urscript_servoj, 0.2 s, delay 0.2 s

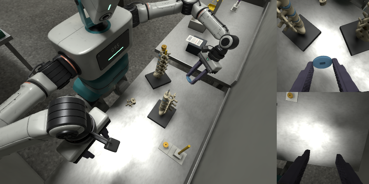R joints 132 70 -100 115 -63 111 47, 340 -329 364, 0 0 -100, 2 -100 0, 62. L joints 102 49 -105 81 121 -89 -100, 470 250 206, -24 -29 -93, -77 64 0, 45. Torso joints 342. Base. Camera 495 -337 873, -28 43 -86, 82 58 2
servoj([2.3090, 1.2237, -1.7385, 2.0066, -1.1036, 1.9365, 0.8271]) # right
rq_move(131) # right
servoj([1.7798, 0.8537, -1.8324, 1.4190, 2.1052, -1.5502, -1.7412]) # left
rq_move(165) # left
set_torso([0.342])
set_base([0.000, 0.000, 0.0000])

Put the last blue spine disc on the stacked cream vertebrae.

servoj([2.3087, 1.2250, -1.7385, 2.0082, -1.1042, 1.9358, 0.8273]) # right
servoj([1.9767, 0.7686, -1.7877, 1.7870, 2.0363, -1.5884, -1.6361]) # left
rq_move(177) # left
